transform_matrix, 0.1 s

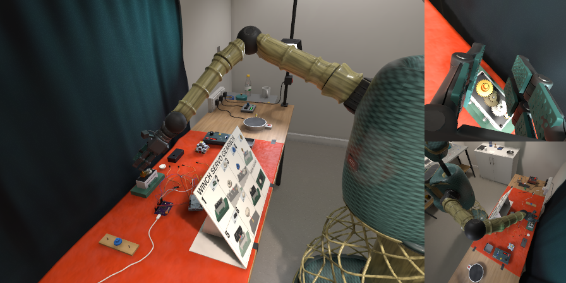R 945 -205 142, 71 18 -68, 24 -97 1, 37. Base. Camera 594 616 701, 5 -87 -50, -100 -3 -5
matrix: 0.657 0.245 0.713 0.945 0.171 -0.970 0.175 -0.205 0.734 0.006 -0.679 0.142; gripper: 0.037
base: 0.000 0.000 0.000

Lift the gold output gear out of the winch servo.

matrix: 0.654 0.257 0.712 0.946 0.176 -0.966 0.187 -0.202 0.736 0.003 -0.677 0.136
